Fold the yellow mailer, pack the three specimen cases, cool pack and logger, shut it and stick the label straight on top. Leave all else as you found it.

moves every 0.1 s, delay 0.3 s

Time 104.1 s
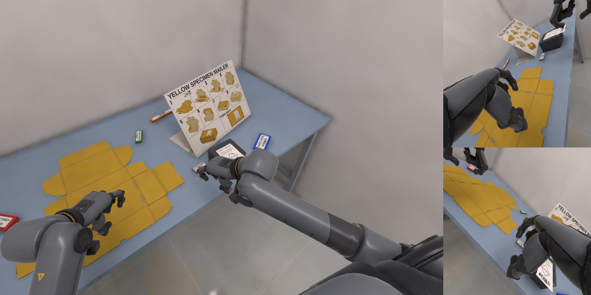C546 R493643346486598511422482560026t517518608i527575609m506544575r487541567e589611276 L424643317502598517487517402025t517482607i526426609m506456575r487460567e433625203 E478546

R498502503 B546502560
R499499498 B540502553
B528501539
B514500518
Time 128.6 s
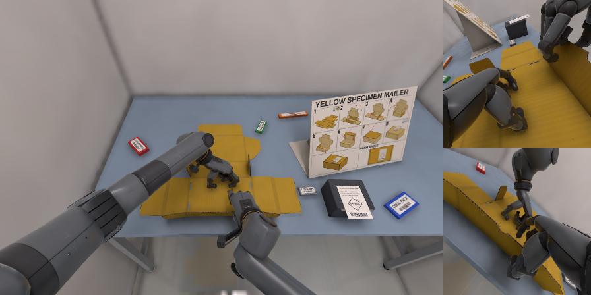C550 R515665318497599514484486598025t517518607i527575609m506544576r487541567e582620223 L501679348502595468402496483025t517482608i526426609m506456575r487460567e439603289 E500550

hold
R499500501
hold
R510502502499499500500
R529504504498498499500 Lt500500501
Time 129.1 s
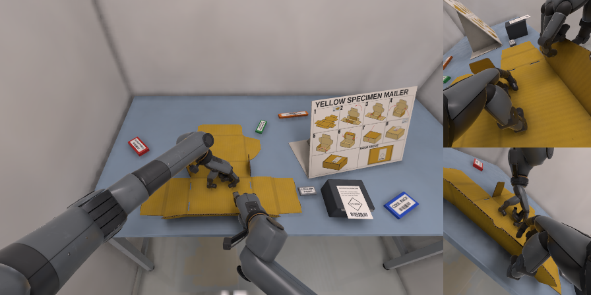C550 R516666318498599514484486598025t517518607i527575609m506544575r487541567e583619222 L501679348502595468402496483025t517482607i527425609m506456575r487460567e439603289 E500550

R542506507498498499500 Li500498502
R545507509498498500500
R540513512497497500500
R534520516497496500500e522488514
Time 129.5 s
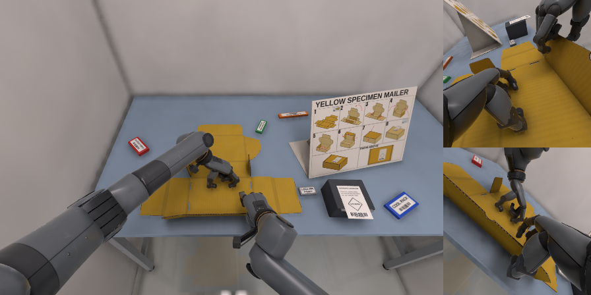C550 R526667319498599512482488598025t517518607i527575609m506544575r487541567e590616221 L501679348502595468402496483025t517482608i527425609m506456575r487460567e439603289 E500550

R522519519498492500500e521489522
R508509520500485500500e522486531
R497501520500481500500 Li500498501
R492498520500479500500 Lt500501500
